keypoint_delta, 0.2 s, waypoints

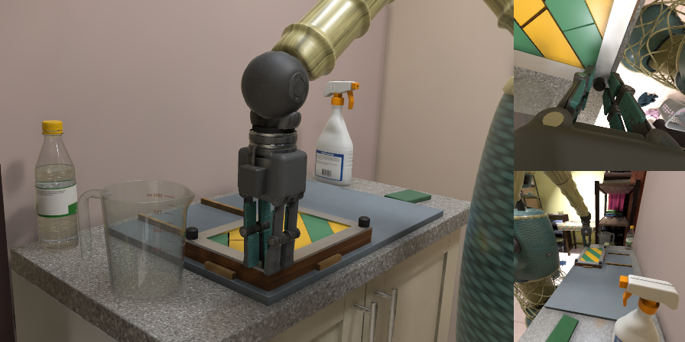R 25 274 677, 0 100 -1, 74 0 -67, 25. Camera 339, 1 23 97, 100 -3 0

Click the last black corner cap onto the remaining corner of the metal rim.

R504464510501500500501499500
